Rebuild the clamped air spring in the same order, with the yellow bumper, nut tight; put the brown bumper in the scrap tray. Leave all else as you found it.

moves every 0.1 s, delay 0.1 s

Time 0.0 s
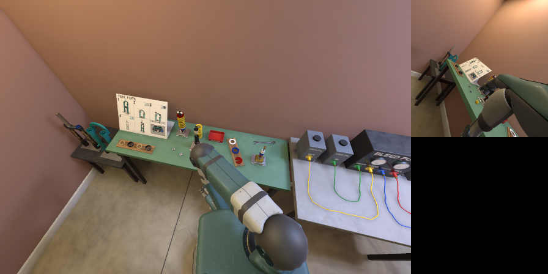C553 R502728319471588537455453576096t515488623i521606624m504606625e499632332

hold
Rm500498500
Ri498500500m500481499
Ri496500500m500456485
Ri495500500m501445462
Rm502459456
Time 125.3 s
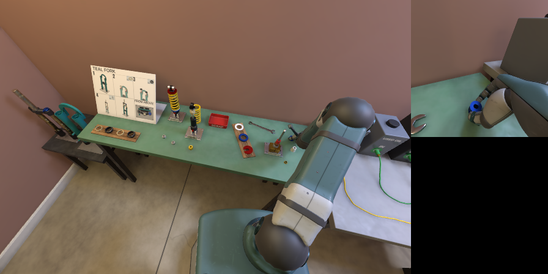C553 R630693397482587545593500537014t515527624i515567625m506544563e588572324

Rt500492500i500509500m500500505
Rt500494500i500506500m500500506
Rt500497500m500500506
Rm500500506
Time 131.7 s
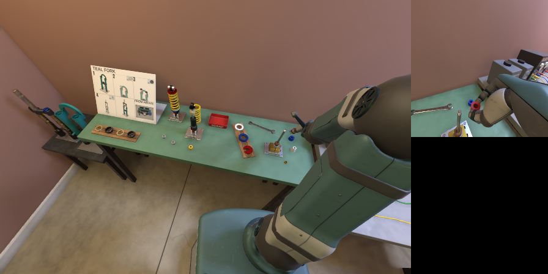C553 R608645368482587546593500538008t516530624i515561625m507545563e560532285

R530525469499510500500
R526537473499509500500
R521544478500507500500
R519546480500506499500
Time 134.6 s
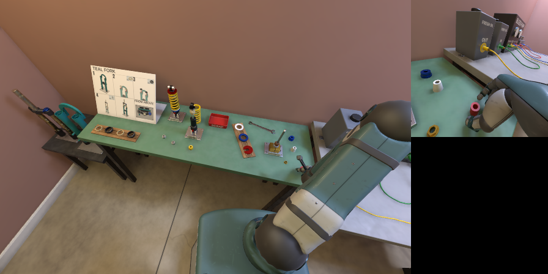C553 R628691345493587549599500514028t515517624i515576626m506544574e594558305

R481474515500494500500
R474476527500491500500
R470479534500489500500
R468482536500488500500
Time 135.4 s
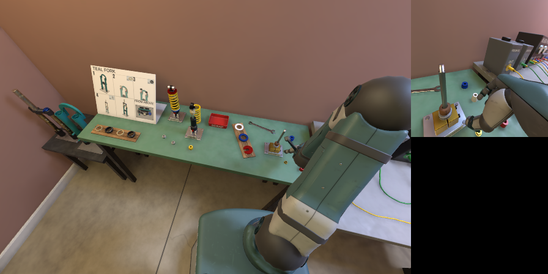C553 R606672368481587545592500540028t515517624i515576626m506544574e573545306

R482516524501494500500
R489521516501496500500
R493516510
R497508505
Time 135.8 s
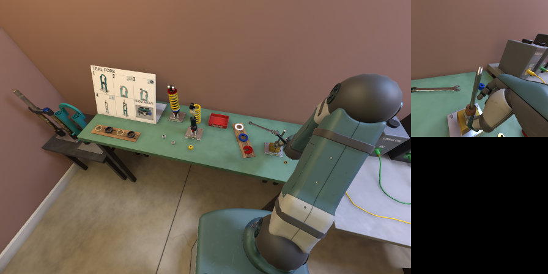C553 R599678377477587543588500547028t515517624i515576626m506544574e573551314

R499503501
R500501500500500500500
hold
Rt500505500i500495500
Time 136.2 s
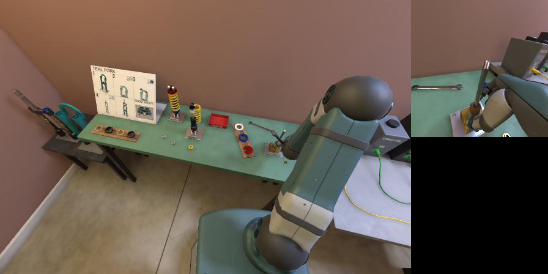C553 R599680378477587543588500547028t515517624i515576626m506544574e574552315

hold
Rt500505500i500495500
Rt500504500i500494500
Rt500504500i500494500
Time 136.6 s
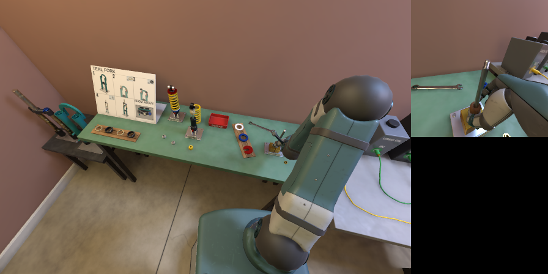C553 R599680378477587543588500547019t516523624i516570626m506544574e574552315

Rt500504500i500494500
Rt500504500i500494500
Rt500504500i500494500
Rt499504500i500494500
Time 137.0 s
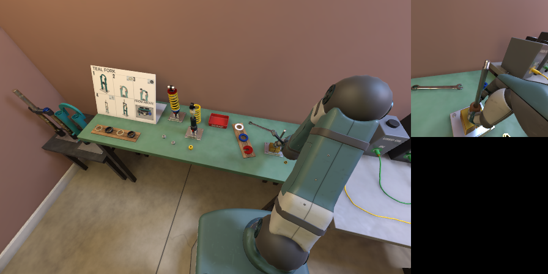C553 R599680378477587543588500547012t516527625i516564626m506544574e574552315

Rt500503499i500496498
Rt500507498i501492497m500500498
Rt501510497i502489496m500500497
Rm500500497
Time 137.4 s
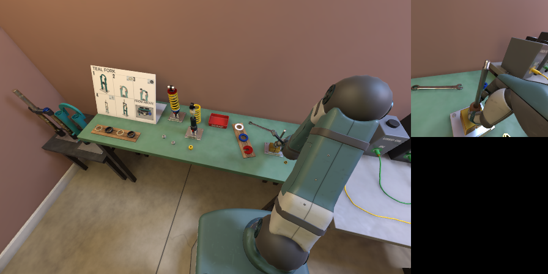C553 R599680378477587543588500547010t516528624i516562625m506544572e574552315

Rt501510498m500500497
Ri501489497m500500497
Rm500500497
hold
Rm500500497
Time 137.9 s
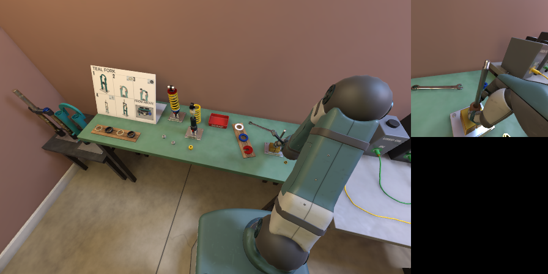C553 R599680378477587543588500547010t516528624i515562625m506544568e574552315

R499498500
R499491500
R500482500t500510497m500500497
R500472499
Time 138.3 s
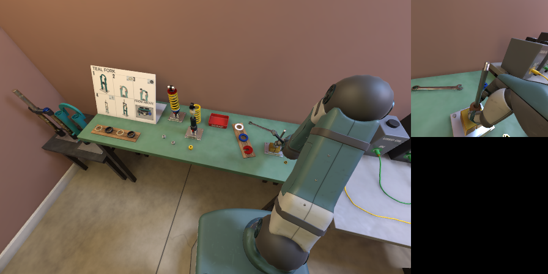C553 R599677378477587543588500547010t516528624i515562626m506544566e572549312

R500464499
R499459500m500501498
R499458500
R499458500
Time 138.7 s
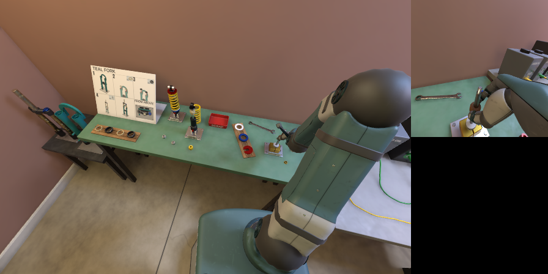C553 R599661378477587543588500547010t516528624i515562626m506545563e565539300

R500460500
R500467500
R499477500
R500488501
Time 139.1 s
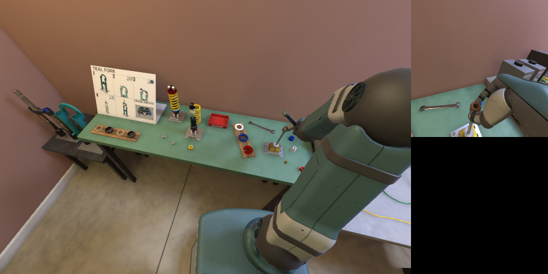C553 R599646378477587543588500547011t515528624i515562626m506545562e560534289

hold
R500500500
hold
hold
hold
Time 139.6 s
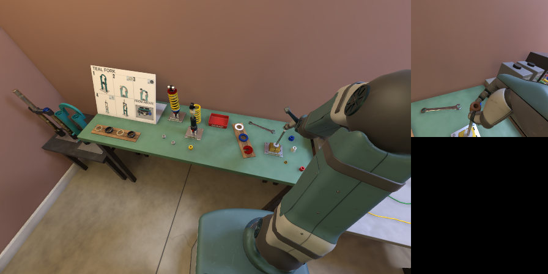C553 R599644378477587543588500547011t515528624i515562626m506545562e559533288

R495494502500499500500
R488490504500497500500
R476501508500494500500
R466517513500492500500
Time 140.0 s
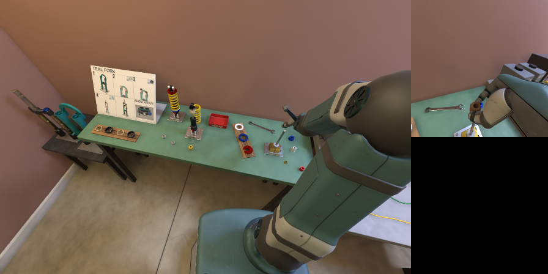C553 R594643380475587542586500551011t515528624i515562626m506545562e558533288

R460526516500490500500
R458527516500490500500
R457526515500490500500
R457526516500490501500
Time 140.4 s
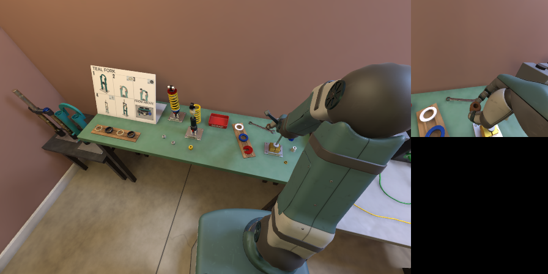C553 R576654386469587538577500563011t515528624i515562626m506545562e557537299

R456527516500490501500
R457527516501490500500
R457526516501490500500
R456526515500490501500
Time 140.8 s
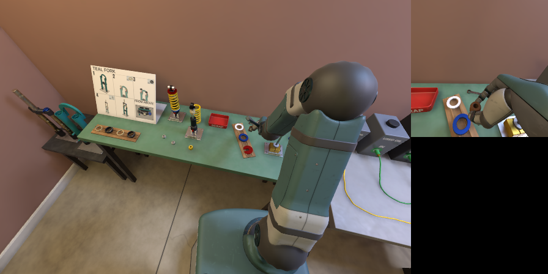C553 R558666393464587533567500574011t515528624i515562626m506545562e553544311

R456526515500491501500
R457526515500491500500
R458527515500491500500
R459527515501492500500
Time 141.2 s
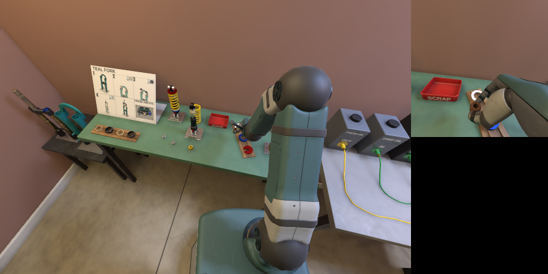C553 R540677399460587527556500583011t515528624i515562626m506545562e547553323

R469530511501494500500
R481533506500496500500
R492528502
R498520500
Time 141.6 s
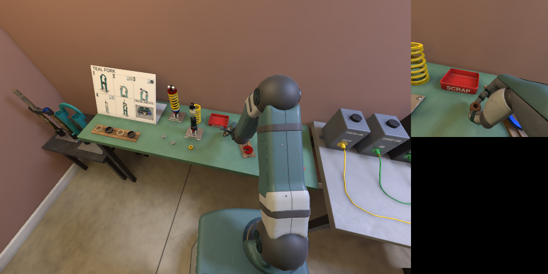C553 R531690403458587525551500586011t515528624i515562626m506545562e542564332

R500510499
hold
hold
hold
hold
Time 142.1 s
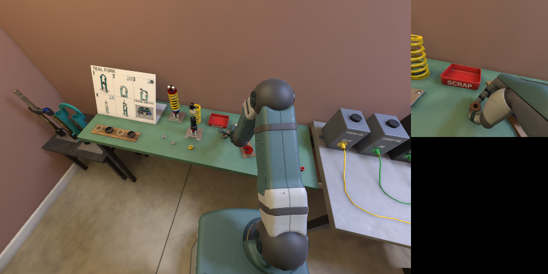C553 R531693403458587525551500586011t515528624i515562626m506545562e542566333

Rt500507498i502491497
Rt500502499i501497499
Rt500499500i500501500
Rt500498500i499504500
Rt500496500i499505500
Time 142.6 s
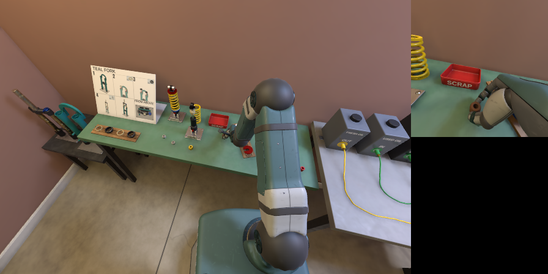C553 R531693403458587525551500586013t515526624i516563626m506545562e542566333

Rt500488500i500514500m500499505
Rt500492500i500511500m500499504
Rt500496500i500507500m500498508
Ri500501500m500499507
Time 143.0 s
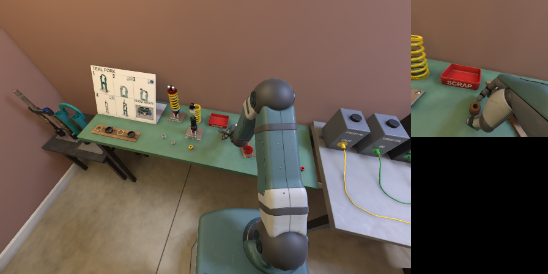C553 R531693403458587525551500586028t515517624i515576625m506544566e542566333

Rm500500506
R501499500m500501504
R504492498500501500500
R505484495501501500500
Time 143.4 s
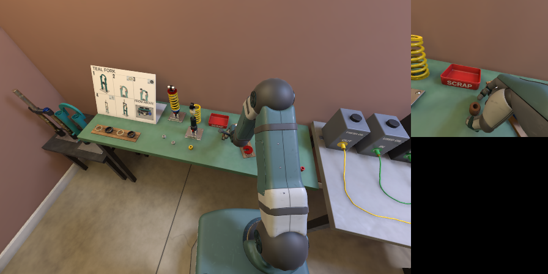C553 R531692402458587525551500586027t515518624i515576626m506544574e543565333

R495481488503499500500
R481483484506496501500
R467488482509493501500
R459494481510491501500
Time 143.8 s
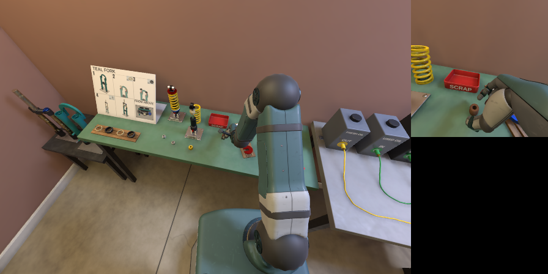C553 R527685397457585529548494587027t515518624i515576626m506544574e539559329

R455497481507490501500
R453498481504489501500
R452498482499489500500
R453499483494490499500
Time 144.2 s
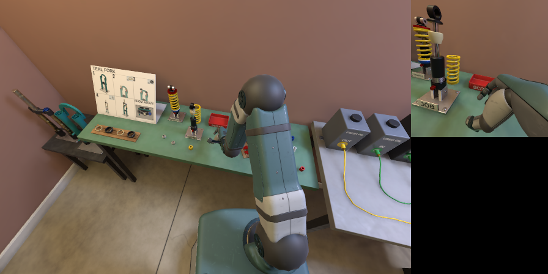C553 R508683389452582530534487593027t515518624i515576626m506544574e529559327

R455499484491490498500
R459500485491491497500
R467499488493493498500
R477499491495495498500
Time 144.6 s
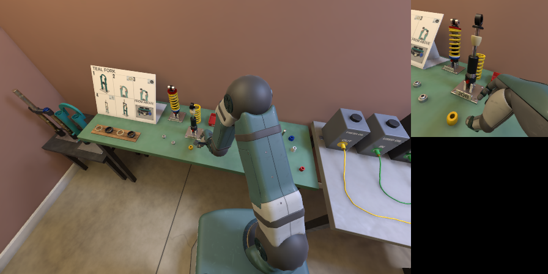C553 R490683383451586513521497598027t515518624i515576626m506544574e522556322

R488499496498497499500
hold
hold
hold
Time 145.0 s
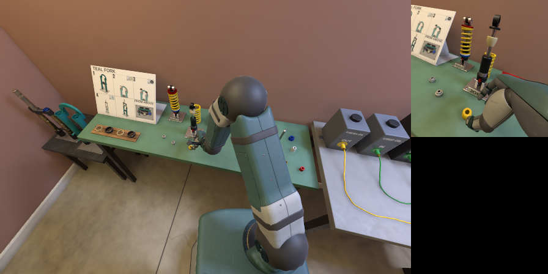C553 R486683381452587509517500599027t515518624i515576626m506544574e520556321

R500500499
hold
hold
hold
R498507501
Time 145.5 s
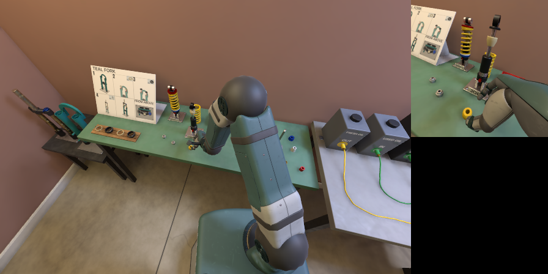C553 R486683381452587509517500599027t515518624i515576626m506544574e520556321

R495513501500499500500
R493518501
R493518501500499500500
R493516500500499500500
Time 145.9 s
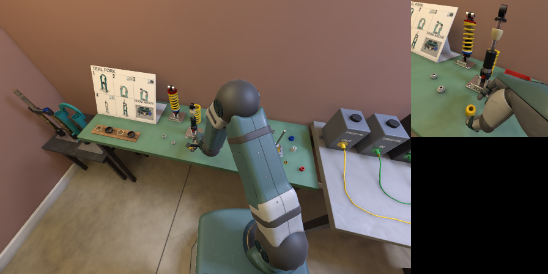C553 R483690381452587508516500599027t515518624i515576626m506544574e518562325

R494512500500499500500
hold
hold
hold
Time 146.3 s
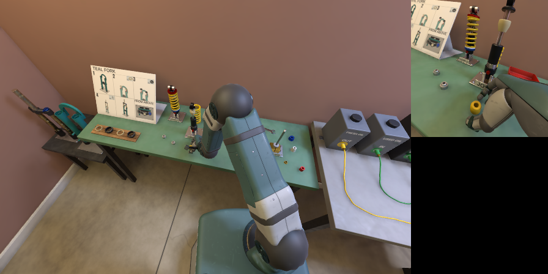C553 R481693381451587507515500599027t515518624i515576626m506544574e516564326

R500500500
Rt500504500i500494500
hold
Rt500504500i500494500
Rt500504500i500494500
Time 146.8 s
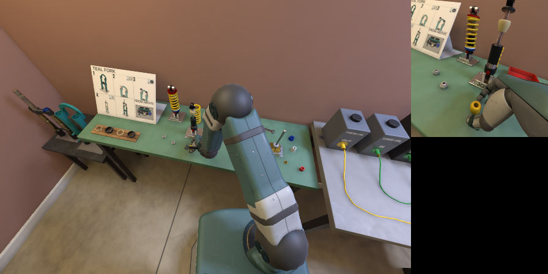C553 R481693381451587507515500599021t515521624i515571626m506544574e516564326

Ri500494500
Rt500503500i500494500
Rt500503500i500494500
Rt500504500i501494500
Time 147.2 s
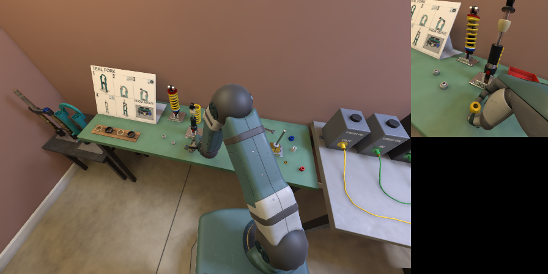C553 R481693381451587507515500599014t515525624i515563626m506544574e516564326

Rt500504500i501494500
Rt500502500i500496499
Rt500506498i501493497m500500498
Rt500510497i501490496m500500497
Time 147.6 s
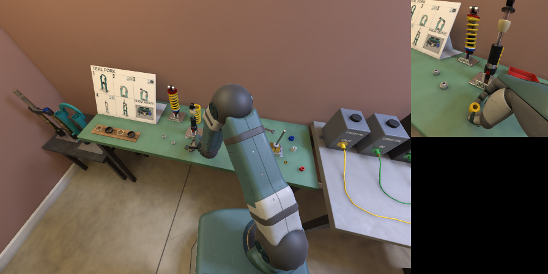C553 R481693381451587507515500599012t515525625i516561626m506544574e516564326

Rt501511497m500500497
Rt501511498m500500497
Ri502490497m500500497
Rm500500497
